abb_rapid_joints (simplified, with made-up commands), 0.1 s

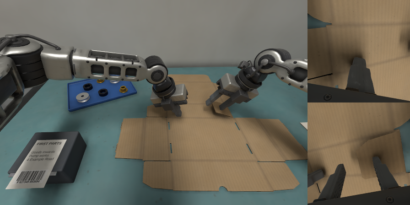R joints 80 37 -82 81 -87 70 -148, 545 -122 43, 13 39 -91, 19 -91 -36, 50. L joints 89 26 -102 91 90 -52 63, 499 8 17, 18 -40 -90, -7 -92 39, 0. Torso joints 299. Base. Head 12 42. Camera 120 18 399, 73 16 -67, 21 -98 0
T_ROB_R: MoveAbsJ [79.8,37.2,-81.6,81.2,-86.5,69.7,-148.0], v10, fine, tool0;
T_ROB_R: g_MoveTo 50.1;
T_ROB_L: MoveAbsJ [89.4,26.3,-102.0,91.1,89.8,-52.1,62.7], v10, fine, tool0;
T_ROB_L: g_MoveTo 0.0;
Set_torso [298.9];
Set_base [0.0,0.0,0.0];
Set_head [12.4,42.1];

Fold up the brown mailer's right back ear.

T_ROB_R: MoveAbsJ [79.4,36.2,-84.0,81.1,-87.7,67.5,-147.2], v100, fine, tool0;
T_ROB_R: g_MoveTo 50.0;
T_ROB_L: MoveAbsJ [88.6,25.9,-102.5,90.4,89.4,-51.4,62.6], v40, fine, tool0;
T_ROB_L: g_MoveTo 0.5;
Set_torso [301.2];
Set_base [0.0,-0.1,0.0];
